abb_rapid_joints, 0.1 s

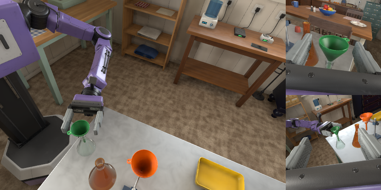R joints 150 87 31 98 20 -77 120, 499 -311 268, 27 96 -7, 96 -28 -10, 94. L joints 57 46 106 108 21 -2 47, 561 -15 136, 50 -87 0, -87 -50 0, 83. Torso joints 669. Camera 805 -163 579, -26 64 -73, 86 50 13
T_ROB_R: MoveAbsJ [150.0,86.9,30.9,97.5,19.8,-76.9,119.8], vmax, fine, tool0;
T_ROB_R: g_MoveTo 94.0;
T_ROB_L: MoveAbsJ [57.3,46.4,106.3,108.0,20.6,-2.0,46.9], vmax, fine, tool0;
T_ROB_L: g_MoveTo 83.3;
Set_torso [669.2];

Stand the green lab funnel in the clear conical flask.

T_ROB_R: MoveAbsJ [150.1,87.0,31.0,97.6,19.6,-76.9,119.9], vmax, fine, tool0;
T_ROB_L: MoveAbsJ [57.1,48.7,106.5,109.9,21.0,-2.5,47.3], vmax, fine, tool0;
T_ROB_L: g_MoveTo 88.1;
